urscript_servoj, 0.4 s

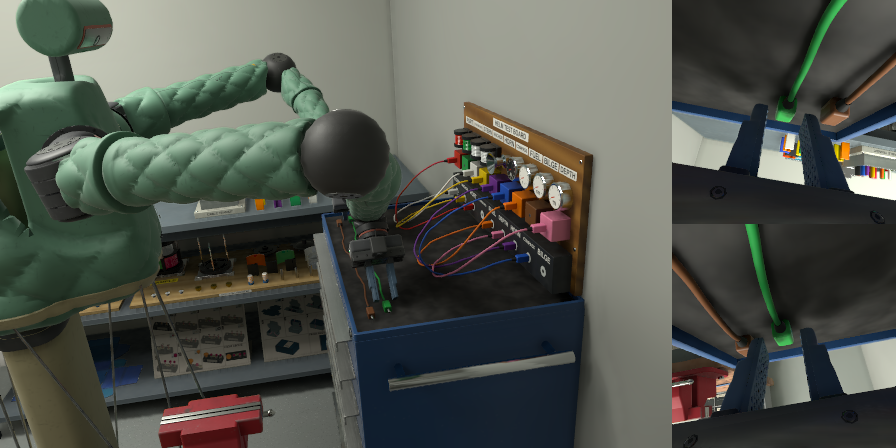R joints 102 45 -125 120 -102 107 -7, 616 -334 27, -11 -69 -72, 99 -15 0, 28. L joints 101 24 -122 110 78 -104 165, 696 145 27, 13 69 -72, -98 18 0, 28. Torso joints 761. Camera 293 -1282 587, 22 90 -37, 96 -28 -10
servoj([1.7796, 0.7897, -2.1784, 2.0981, -1.7776, 1.8649, -0.1220]) # right
rq_move(190) # right
servoj([1.7578, 0.4200, -2.1256, 1.9245, 1.3551, -1.8070, 2.8786]) # left
rq_move(190) # left
set_torso([0.761])

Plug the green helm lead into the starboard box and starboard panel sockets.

servoj([1.7681, 0.7960, -2.1873, 2.0932, -1.7971, 1.8534, -0.1258]) # right
servoj([1.7462, 0.4273, -2.1331, 1.9203, 1.3385, -1.7972, 2.8731]) # left
